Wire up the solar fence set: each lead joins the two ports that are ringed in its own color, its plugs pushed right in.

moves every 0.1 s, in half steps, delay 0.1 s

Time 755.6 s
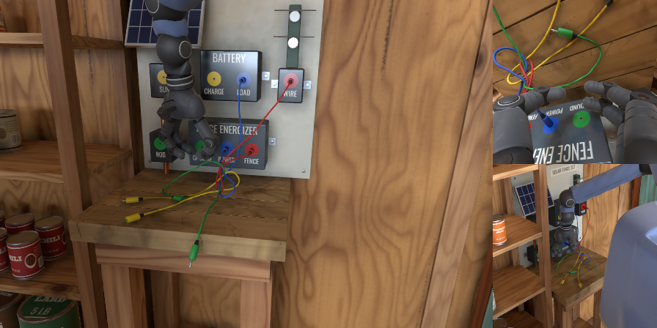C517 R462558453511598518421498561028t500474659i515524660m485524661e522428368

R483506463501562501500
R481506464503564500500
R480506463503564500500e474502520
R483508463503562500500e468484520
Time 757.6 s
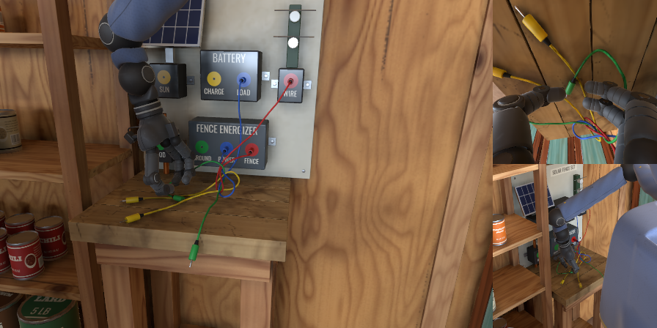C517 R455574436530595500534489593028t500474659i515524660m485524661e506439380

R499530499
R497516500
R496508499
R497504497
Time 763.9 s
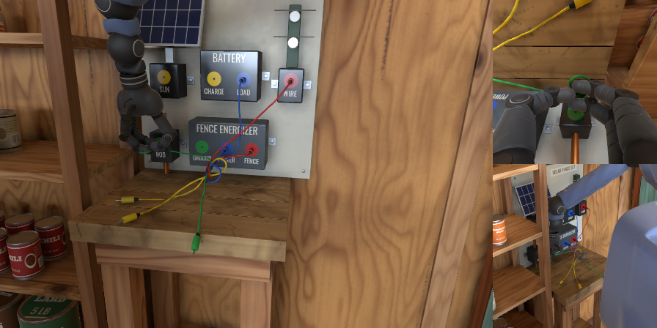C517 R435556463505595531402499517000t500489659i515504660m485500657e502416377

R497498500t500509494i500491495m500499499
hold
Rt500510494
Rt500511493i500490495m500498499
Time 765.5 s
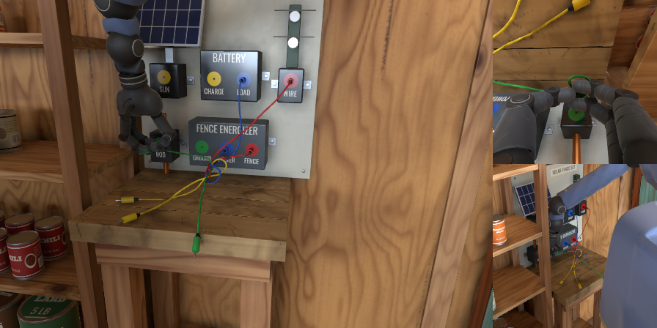C517 R436556458508595531405498530000t500489659i515505661m485500657e504417377

R529508456502564504500t500513491i500488493m500495497e499514504
R535510456503566503500t500515490i500486492m500494496
R538510456503566503500t500517488i500485491m500493495
R536512457503568503500t500518487i500483490m500492494
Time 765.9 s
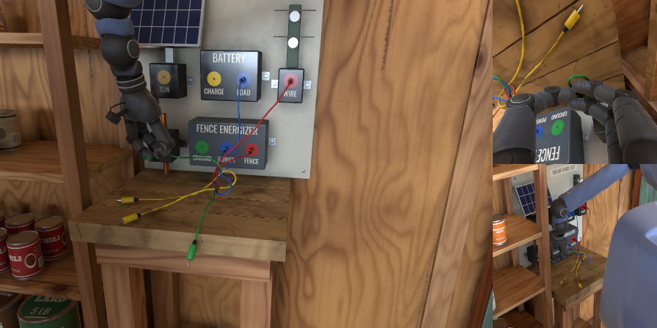C517 R443558449518595526429495570000t500490659i515505661m485499657e506420377

R535516459501568501500m500491494e503528506
R534522460501568501500e499528507
R532526465503568503500e503534506
R527536470504566501500e485522513
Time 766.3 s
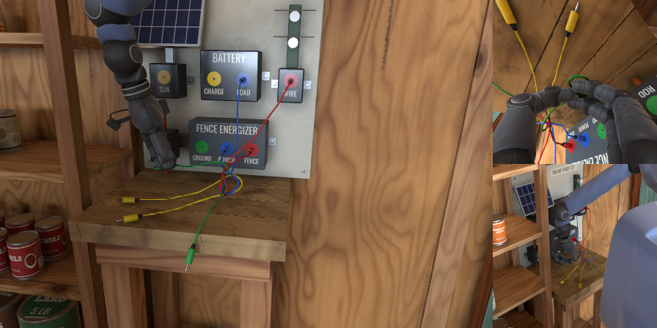C517 R451562440527595516472492596000t500490659i515505661m485499658e507426377

R519548479503566500500e469522523
R508550491503564500500e470540524
R501550496504558498500e477558522
R499538499504542498500e498570511
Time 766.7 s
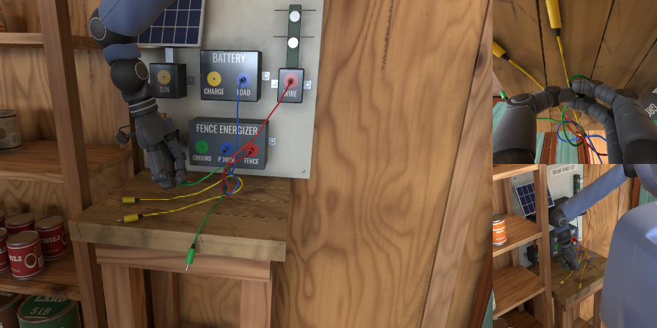C517 R455573436531595504519490598000t500490659i515505661m485498658e502433381

R499522499501522499500e516576501
R499512499500508500500t500516488i500485491m500494495e517558496
R499506499t500513491i500487493m500496497
Rt500510493i500490494m500499498
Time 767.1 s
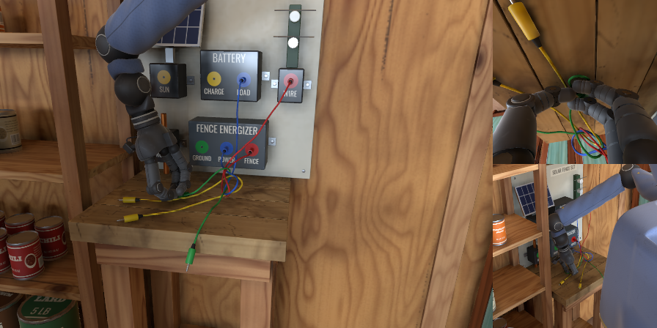C517 R455578436531595500534489593000t500490659i515505661m485499658e505444381

Rt500509494i500491495m500499499
hold
hold
hold
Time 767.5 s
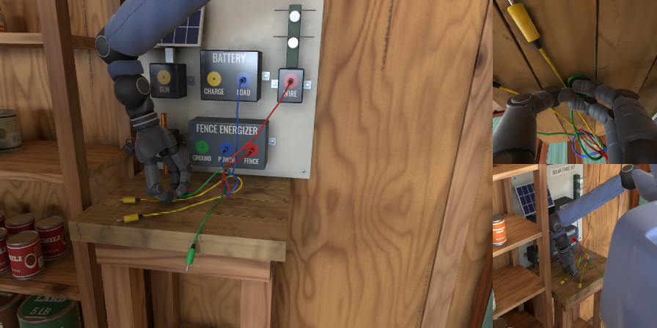C517 R455578436532595500534489593000t500490659i515505661m485499658e505444381

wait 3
Rt500508494i500492495m500500498
R499498499t500501497i500500498m500508501
Rt500490499i500513499m500517502
Rt500483501i500519499m500522502
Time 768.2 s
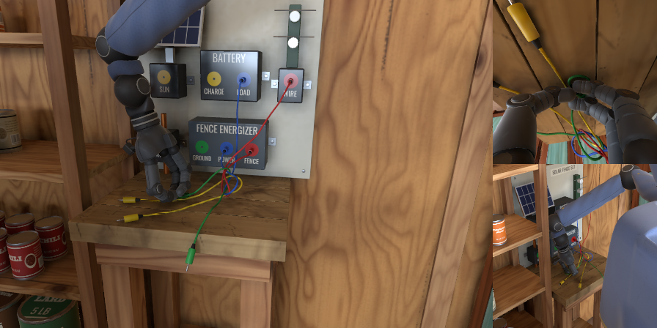C517 R455578436532595500534489593000t500489659i515506660m485503657e505444381

Rt500484502i500519500m500522502
Rm500517501
Rt500497500i500505501m500507501
Rt500498499i500501500
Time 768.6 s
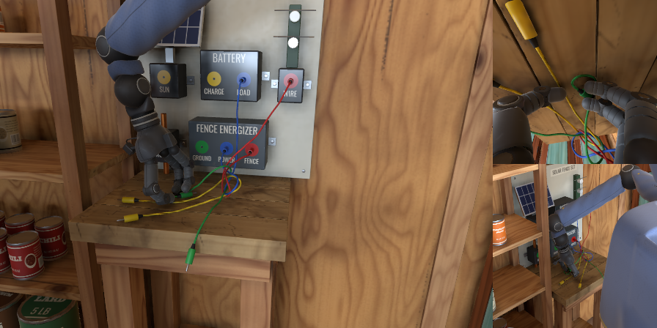C517 R455578436532595500534489593030t500474659i515526660m485527660e505444381

hold
R499498499i500499500m500499501
R499494499t500501500
R497484500t500501500
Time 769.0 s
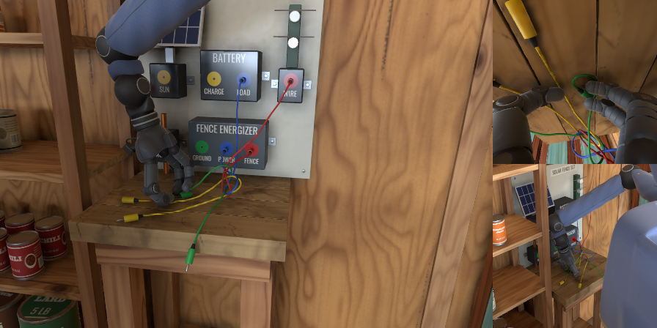C517 R455578436532595500534489593032t500472658i515526660m485527660e505444381

R497470500m500499500e507494495
R497460497e512492492
R497460497e512492492
R497466500e507490495
